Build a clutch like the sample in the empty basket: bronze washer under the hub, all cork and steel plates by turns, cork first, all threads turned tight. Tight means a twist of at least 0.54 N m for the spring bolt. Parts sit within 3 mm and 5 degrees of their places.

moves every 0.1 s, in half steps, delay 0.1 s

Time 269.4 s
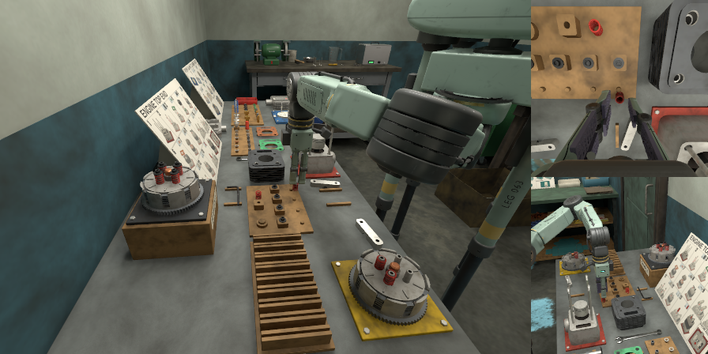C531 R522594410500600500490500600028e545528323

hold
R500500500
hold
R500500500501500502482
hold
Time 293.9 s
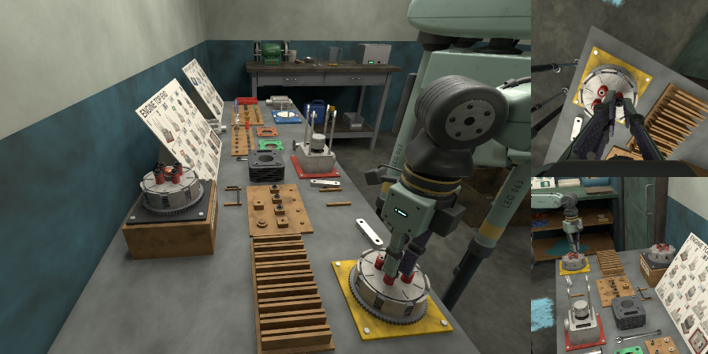C531 R552581320500600500421501438012e641523308

R502500499500468500500
hold
hold
R498500501500500500488
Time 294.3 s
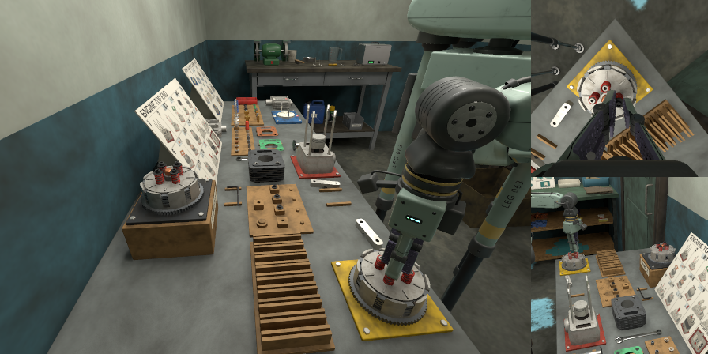C531 R552581320500600500439500421012e642521309

hold
R500500500
hold
hold
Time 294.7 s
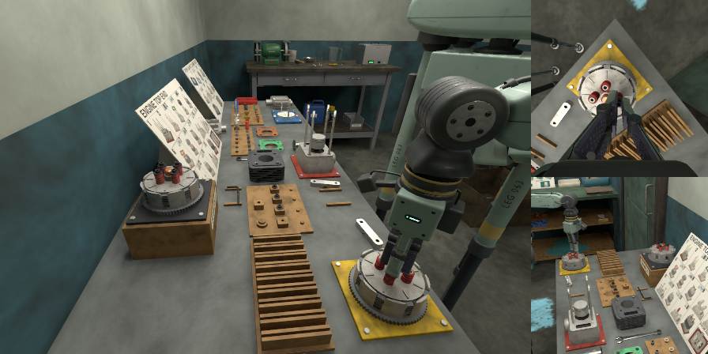C531 R552581320500600500439500421006e641521309

hold
R500500500500504500500
R500500500500540500500
R498500501500586500500
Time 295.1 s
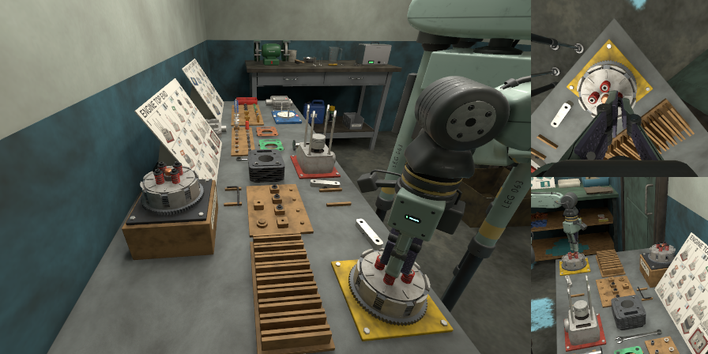C531 R552581320500600500435500424005e641521309

R498500501500608500500e489550478
R498498501500614500500
R498498501500616500500
R500500503500614500500e493520492
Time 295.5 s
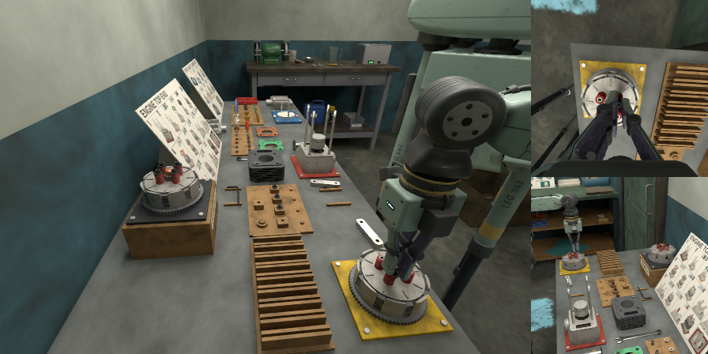C531 R552581320500600500400500495005e640532304

R501500502500614500500e500500500
R501500502500616500500e501496502
R501500502500616500500e496506498
R501500502500618500500e500500500
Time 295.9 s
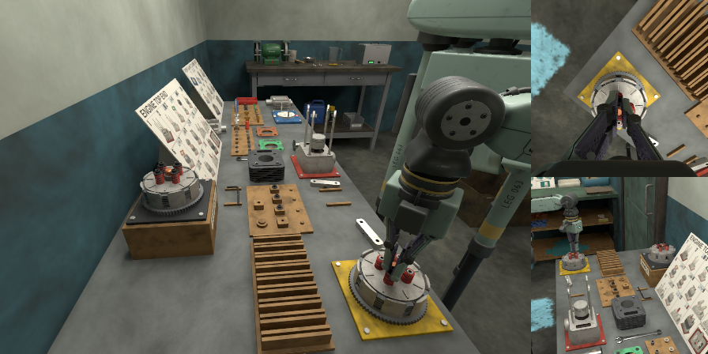C531 R552581321500600500431500572005e639535303

R501500502500618500500e500500500
R501500502500614500500e503492503
R502500499500616500500e502506499
R502500499500618500500e503500500
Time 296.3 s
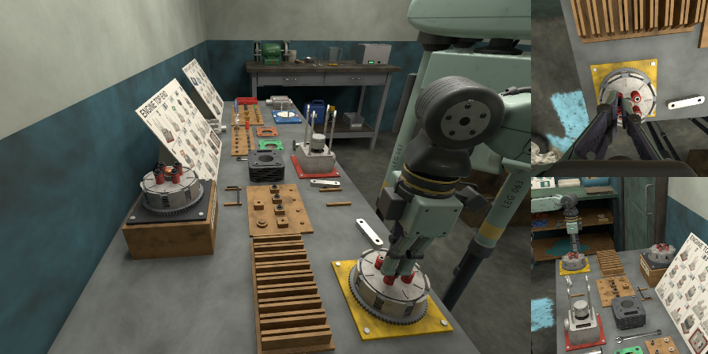C531 R552581321501600500512500599005e639535303

R502500499500616500500e499506498
R502500499500616500500e501498502
R502500499500616500500e501500502
R502500499500616500500e503494503
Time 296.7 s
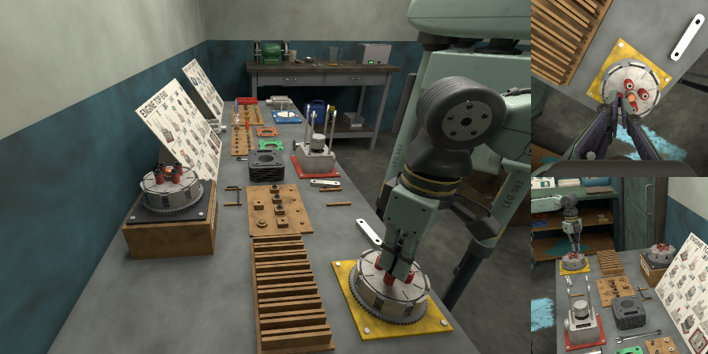C531 R552581321501600500584499555005e639536303

R500500500500616500500e499504498
R500500500500616500500e500500500
R499500498500616500500e499504498
R499500498500616500500e500500500
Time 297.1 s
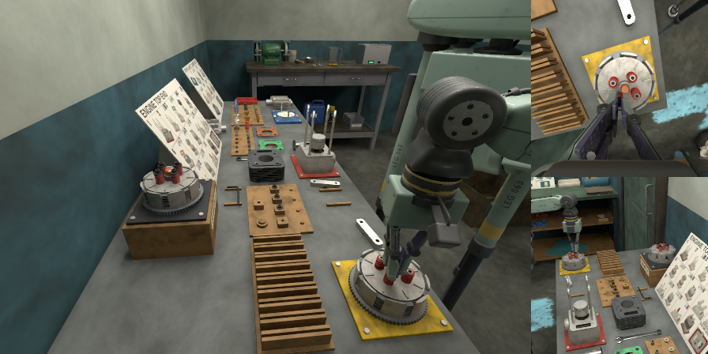C531 R552581320500600500596500471005e639536303

R499500498500616500500e503490503
R499500498500612500500e501496502
R500500500500578500500
R500500500500530500500
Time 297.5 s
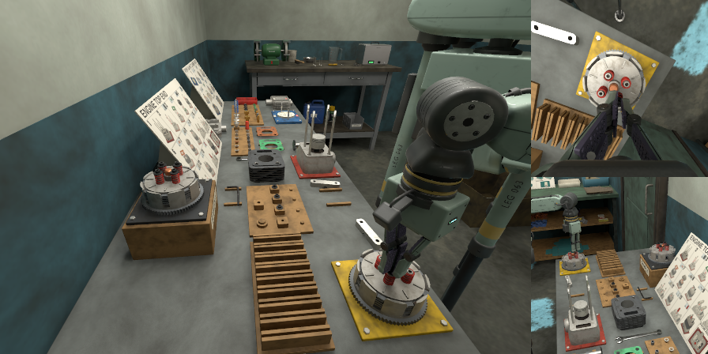C531 R552581320500600500543500410005e640535303

hold
hold
R500500500500500500510
R500500500500500500506
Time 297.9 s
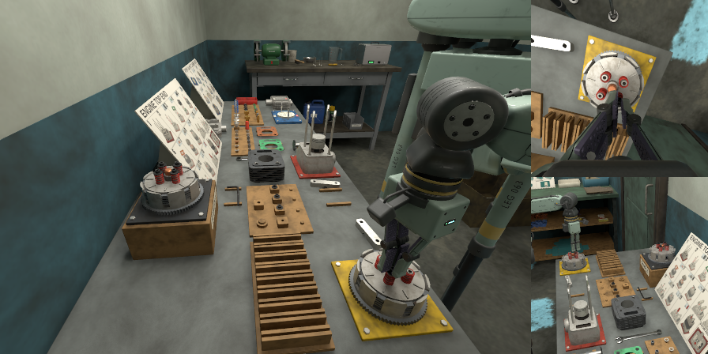C531 R552581320500600500538500407005e639537303

hold
hold
R500500500500482500500e501486504
R501498502500436500500
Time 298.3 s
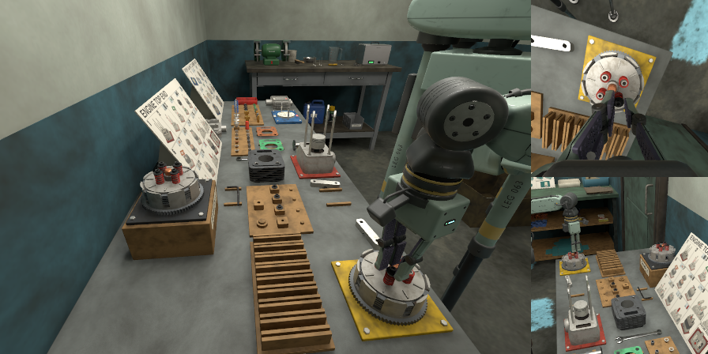C531 R552581320500600500539500408014e639537303

R501496502500400500500e510450518
R501498502500388500500
R501500502500382500500e510444523
R500500500500384500500e506470513
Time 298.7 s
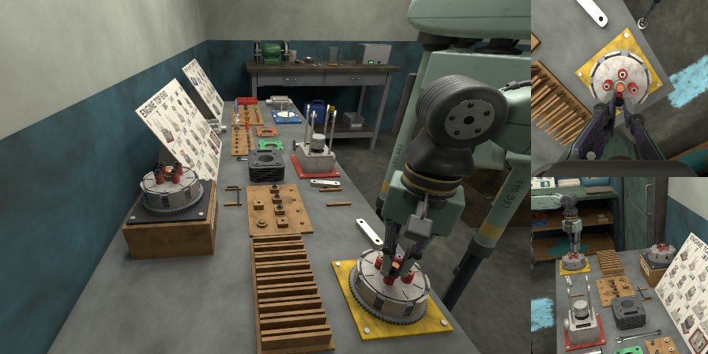C531 R552581320501600500591499458012e641528306

R501500502500386500500e503494503
R500500500501386502500e502504499
R500500500500384500500e500506497
R498500501500386500500e498496501
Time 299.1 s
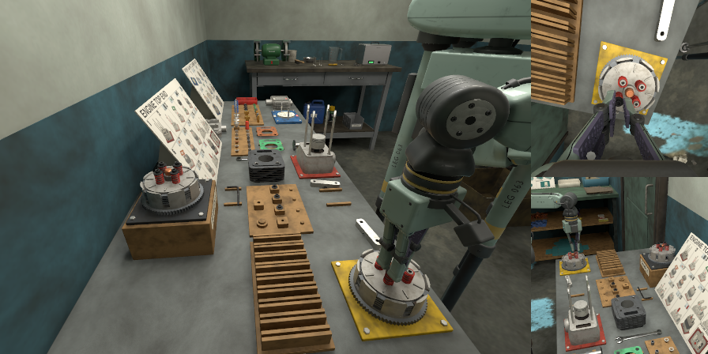C531 R552581320500600500591500542012e642524308

R498500501500382500500e499502498
R498500501500384500500e500496500
R498500501500384500500e499502498
R498500501500384500500e499502498
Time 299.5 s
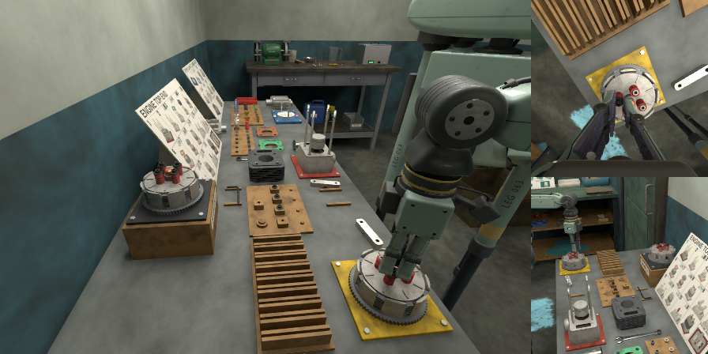C531 R552581321500600500526500597012e641523307

R497500500500382500500e498496501
R499500498500386500500e497500500
R499500498500384500500e500494503
R499500498500384500500e499502498
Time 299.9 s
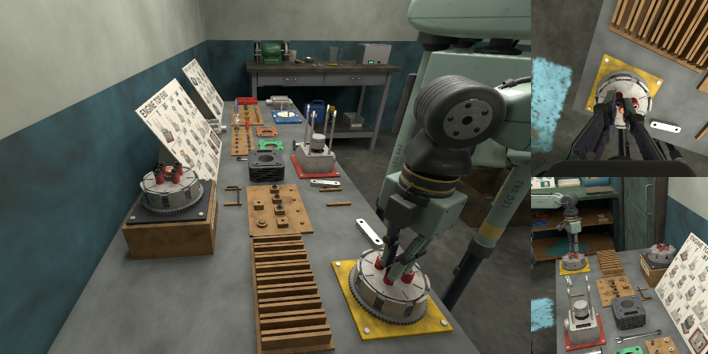C531 R552581321500600500443500582012e641523307

R500500500500384500500e500500500
R499500498500382500500e500500500
R499500498500384500500e499502498
R500500497500386500500e501496502
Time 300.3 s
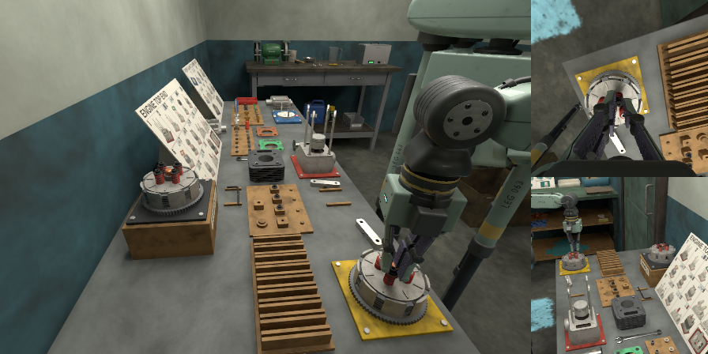C531 R552581321500600500400500509012e641523308

R502500499500384500500e500502500
R502502499500384500500e501492504
R500502500500402500500
R500500500500448500500
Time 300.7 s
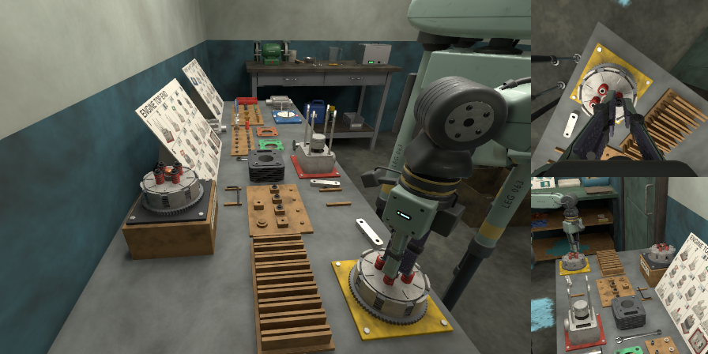C531 R552581320500600500428501430012e641522308

R500500500500486500500
R502500499500498500500
hold
R500500500500500500488
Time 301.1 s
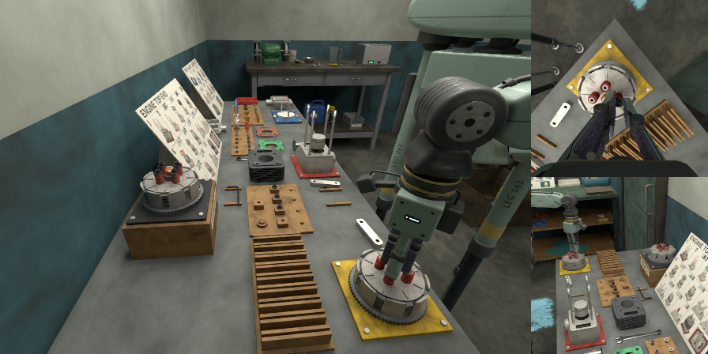C531 R552581320500600500439500421012e641519309

hold
hold
hold
hold
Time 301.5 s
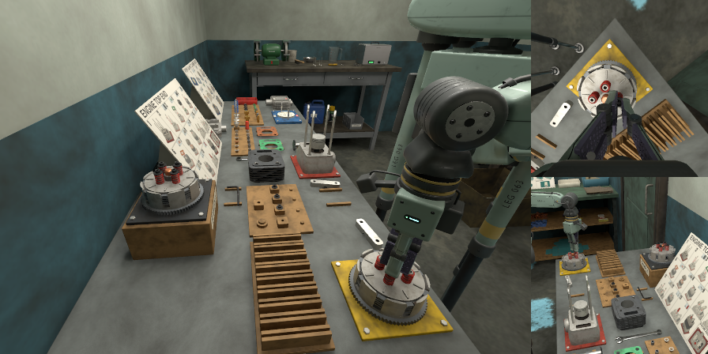C531 R552581320500600500439500421006e641519309

hold
R500500500500518500500
R500500500500564500500
R500500500500600500500
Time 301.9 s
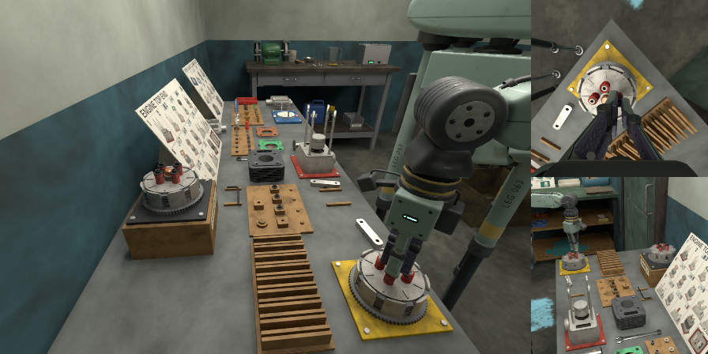C531 R552581320501600500430501429005e641520309

R498500501500612500500e492550478
R500500503500616500500
R500500503500616500500
R501500502500616500500e493524492
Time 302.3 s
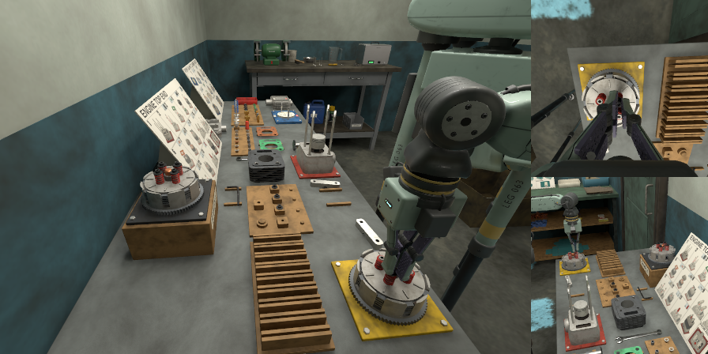C531 R552581320500600500400500505005e640532304

R501500502500616500500e499506498
R501500502500614500500e498498501
R501500502500616500500e500502500
R501500502500618500500e500502500
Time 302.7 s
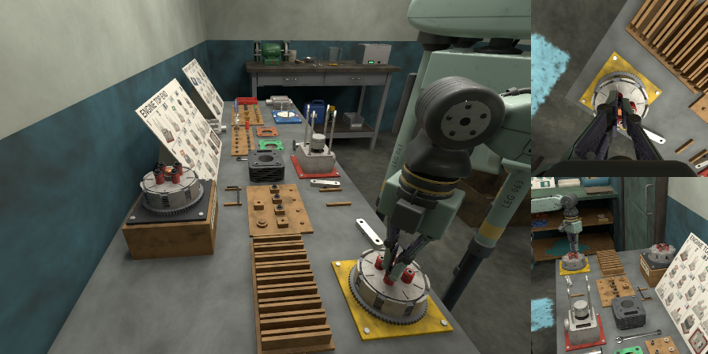C531 R552581321500600500440500580005e639535303

R501500502500616500500e499504498
R503500500500614500500e501490504
R502500499500618500500e500502500
R502500499500616500500e501498502
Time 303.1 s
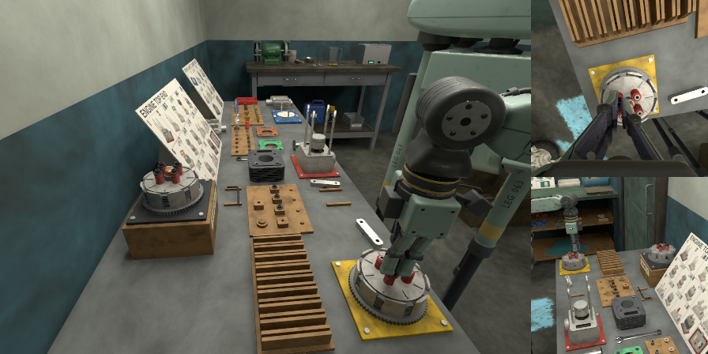C531 R552581321500600500523500597005e639535303

R502500499500614500500e499506498
R502500499500616500500e501498502
R502500499500618500500e500502500
R502500499500616500500e503494503
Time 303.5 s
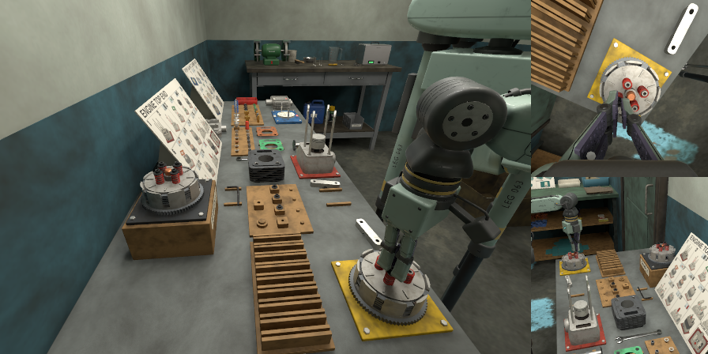C531 R552581321501600500589499545005e639536303

R502500499500614500500e500502500
R500500500500618500500e503498500
R499500498500616500500e499502498
R499500498500618500500e500498500
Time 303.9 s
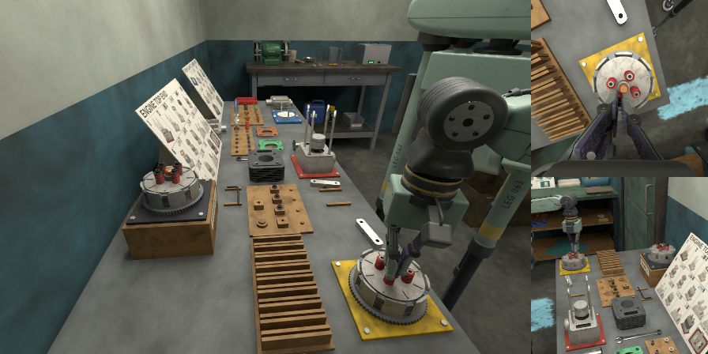C531 R552581320501600500592499460005e640536303

R499500498500614500500e496514495
R500500500500598500500
R500500500500552500500
R500500500500514500500
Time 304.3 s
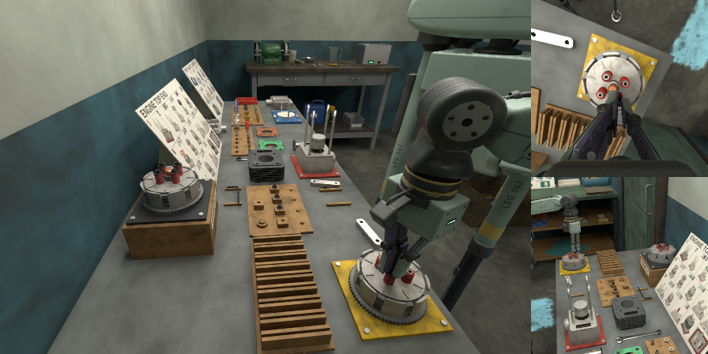C531 R552581320500600500540500408005e638539302

hold
hold
R500500500500500500510
R500500500500500500506
hold
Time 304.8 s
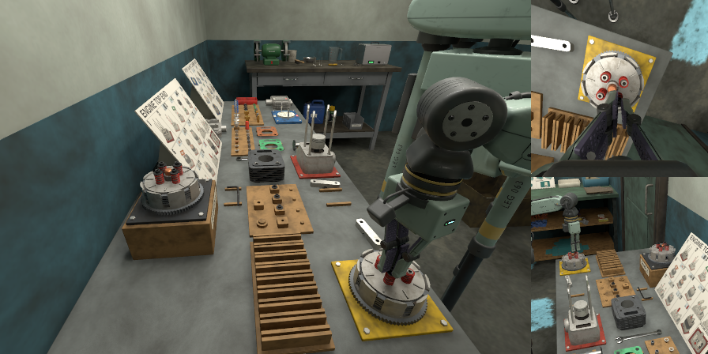C531 R552581320500600500538500407005e638540302

hold
R500500500500482500500e504484505
R500498500500438500500
R503498500500400500500e513454515
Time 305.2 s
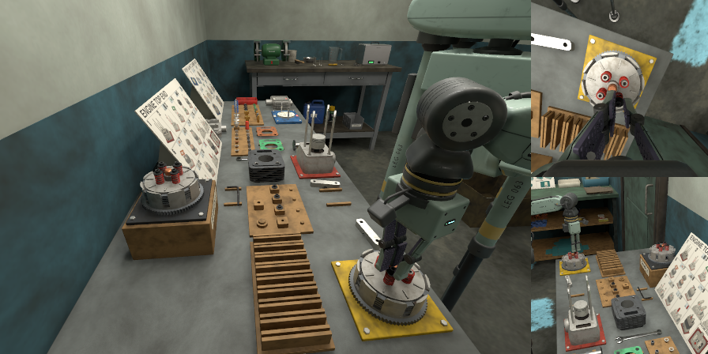C531 R552581320500600500543500410012e638539302

R501498502500386500500
R501498502500384500500e513446521
R501500502501382502500e514444525
R501500502501386502500e507470515
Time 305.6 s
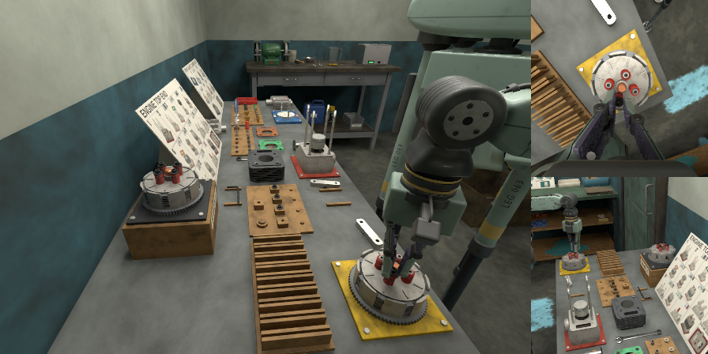C531 R552581320501600500595499468012e641528305

R500500503500386500500e502486506
R498500501500384500500e497500500
R498500501500386500500e500498500
R498500501500386500500e499500498
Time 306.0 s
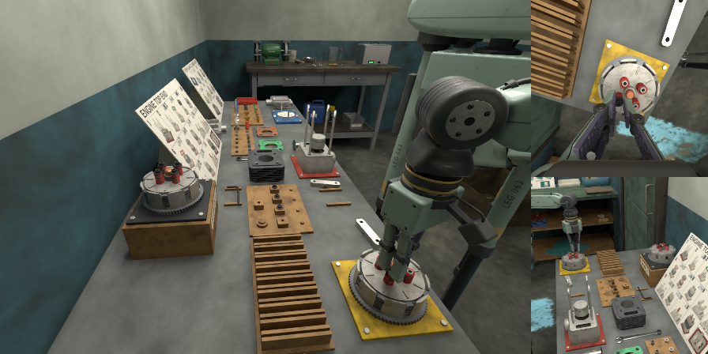C531 R552581321501600500585500553012e642524308

R500500500500386500500e499502498
R498500501500384500500e498498501
R498500501500384500500e499502498
R497500500500384500500e498496501
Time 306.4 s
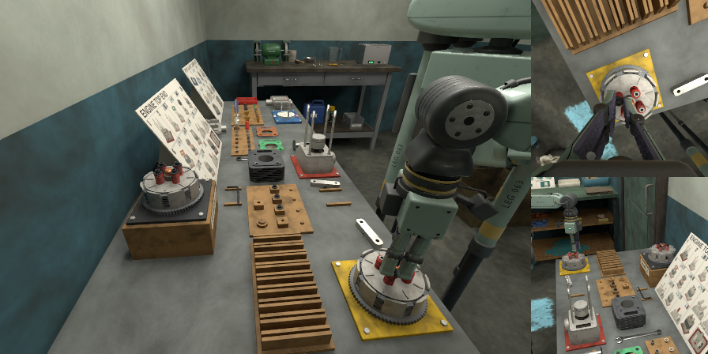C531 R552581321500600500516500599012e641523308

R499500498500384500500e499500498
R499500498500382500500e500500500
R499500498500386500500e500500500
R499500498500386500500e499502498
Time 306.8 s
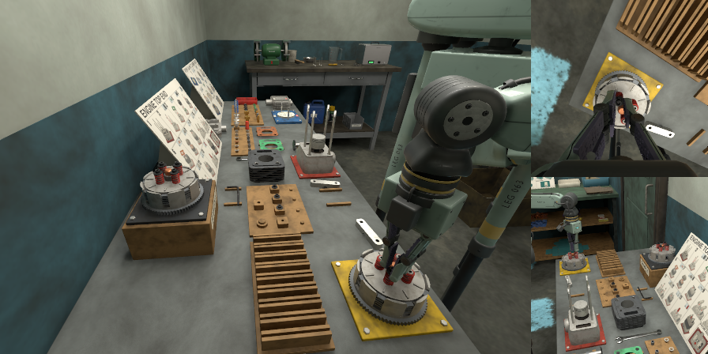C531 R552581321500600500434500575012e641523307

R499500498500386500500e498496501
R499500498500386500500e499502498
R502500499500384500500e501498502
R502500499500386500500e501500502
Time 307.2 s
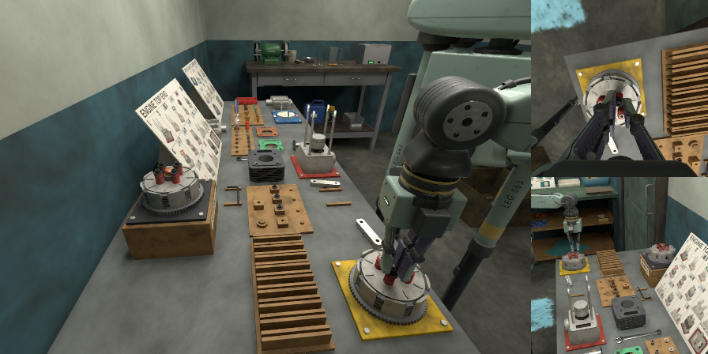C531 R552581320501600500400501497012e641523307

R502502499500384500500
R499502498500402500500
R500500500500446500500
hold
